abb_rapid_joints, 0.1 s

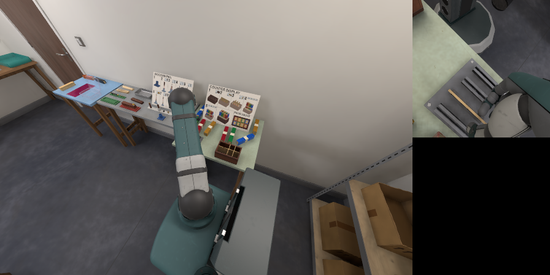R joints 53 55 86 39 -147, 378 -476 66, 4 -60 -80, -5 80 -60, 0, tips 16 35 124, 19 57 108, 6 43 74. Torso joints 708. Base. Head -64 50. Camera -26 103 855, 28 -58 -77, -90 -44 0
MoveAbsJ [53.2,55.3,85.9,38.8,-146.8], vmax, fine, tool0;
g_MoveTo 0.0;
Set_thumb [16.3,35.4,123.6];
Set_index [18.7,56.9,107.8];
Set_middle [6.3,43.4,74.2];
Set_torso [708.0];
Set_base [0.0,0.0,0.0];
Set_head [-64.0,50.1];

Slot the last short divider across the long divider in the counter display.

MoveAbsJ [53.5,56.9,84.6,38.5,-147.2], vmax, fine, tool0;
g_MoveTo 0.5;
Set_thumb [16.7,35.3,123.6];
Set_index [18.7,56.8,107.7];
Set_middle [6.5,43.3,74.3];
